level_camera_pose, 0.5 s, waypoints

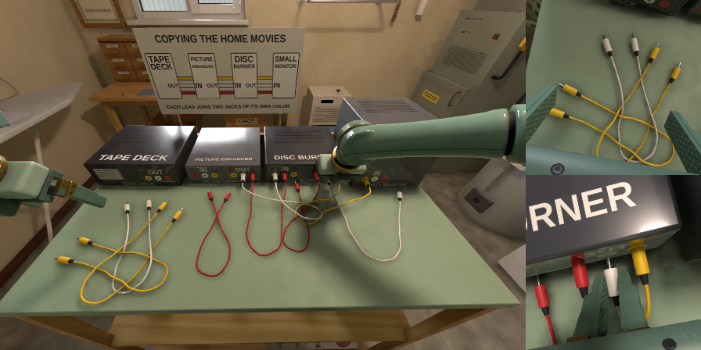R 198 409 444, 1 90 44, 100 -1 0, 12. L -366 283 248, 1 90 43, 100 -1 -1, 110. Base. Head 0 41. Camera 454, 0 66 75, 100 0 0
R550602361501590544600499500012 L409571312501590543600499499110 B500500500 E500500

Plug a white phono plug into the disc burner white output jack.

R550602364501589545600499501000 E496499
